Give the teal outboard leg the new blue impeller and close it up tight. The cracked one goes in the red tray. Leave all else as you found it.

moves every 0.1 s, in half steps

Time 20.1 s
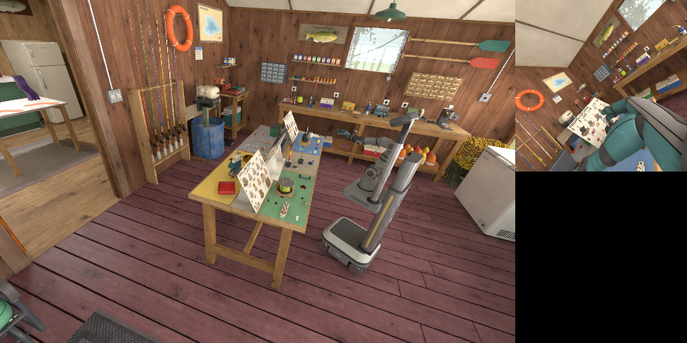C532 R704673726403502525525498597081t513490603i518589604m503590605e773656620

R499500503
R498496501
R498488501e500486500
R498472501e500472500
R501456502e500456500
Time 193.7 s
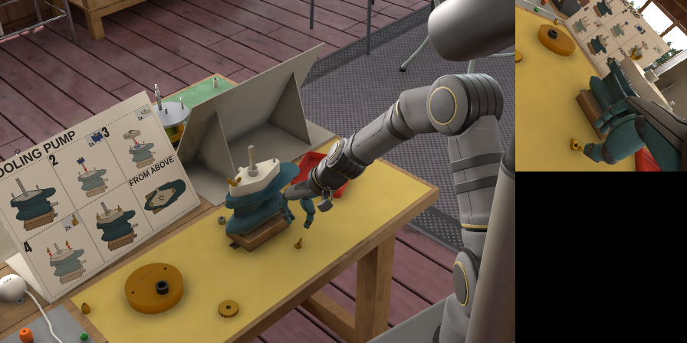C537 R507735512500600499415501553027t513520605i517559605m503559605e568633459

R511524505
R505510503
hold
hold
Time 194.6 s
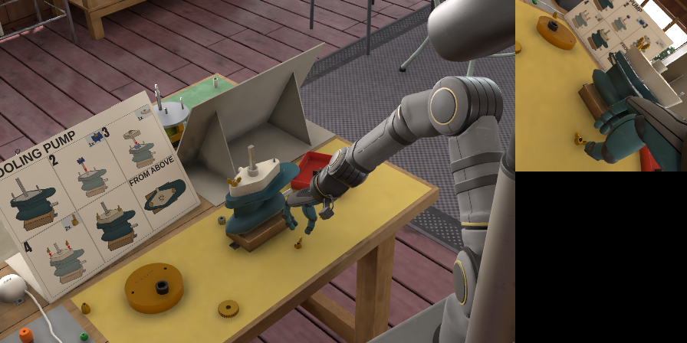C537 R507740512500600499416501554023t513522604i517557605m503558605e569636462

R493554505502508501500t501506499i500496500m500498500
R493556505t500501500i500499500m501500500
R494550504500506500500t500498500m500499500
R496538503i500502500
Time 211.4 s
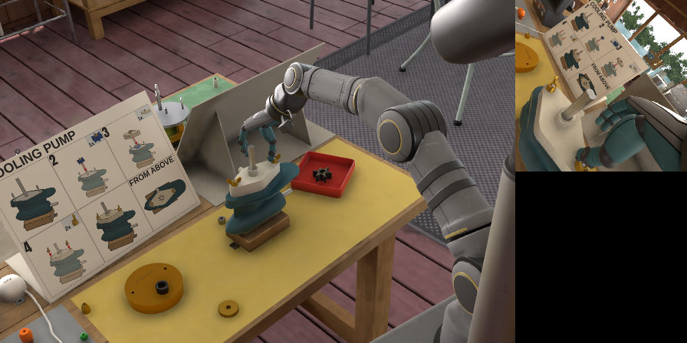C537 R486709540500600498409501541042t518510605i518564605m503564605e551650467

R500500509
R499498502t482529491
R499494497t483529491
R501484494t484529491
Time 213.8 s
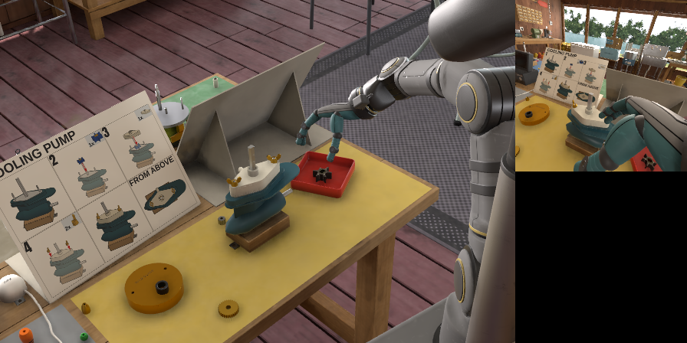C537 R516690516457582462434500575070t513498604i518580606m503581605e574624446

hold
hold
hold
hold
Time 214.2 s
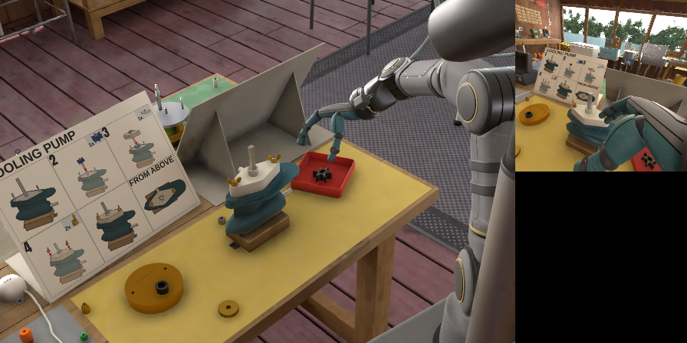C537 R516690516456581462435501576070t513498604i518580606m503581605e574624445

hold
hold
hold
hold
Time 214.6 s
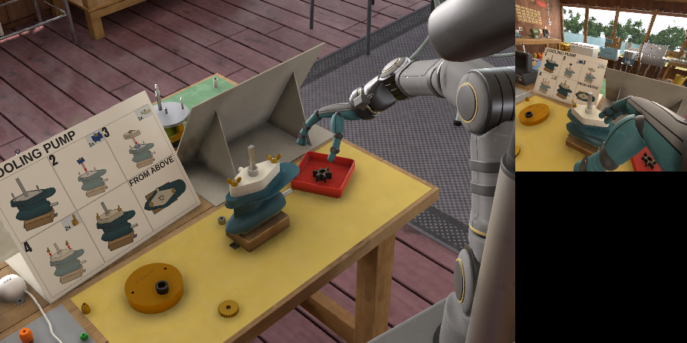C537 R516690516456581462435501576070t513498604i518580606m503581605e574624445

hold
hold
hold
hold
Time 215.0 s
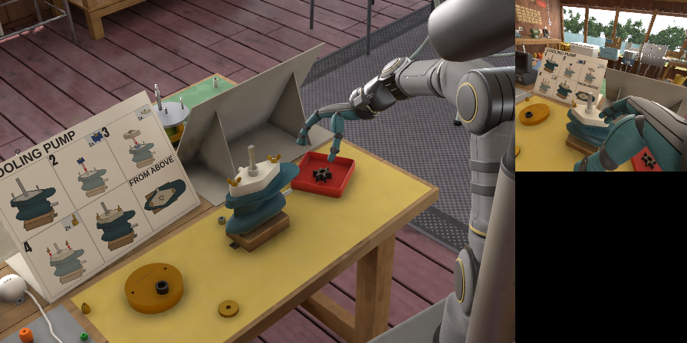C537 R516690516456581462435501576070t513498604i518580606m503581605e574624445

done
